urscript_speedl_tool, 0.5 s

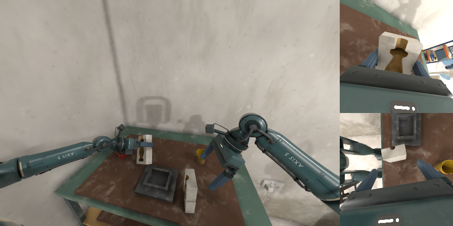R 133 344 282, -47 88 2, 4 0 100, 110. L -129 402 477, 72 47 51, 70 -50 -51, 80. Base. Camera 538, 0 41 91, 100 0 0

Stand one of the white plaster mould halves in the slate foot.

speedl(in_tool([0.000, 0.000, 0.000, 0.00, 0.00, 0.00]), a=5) # right
rq_move(0) # right
speedl(in_tool([0.020, 0.047, -0.021, -0.13, 0.60, 0.24]), a=5) # left
rq_move(93) # left
set_base([0.000, 0.000, 0.000])
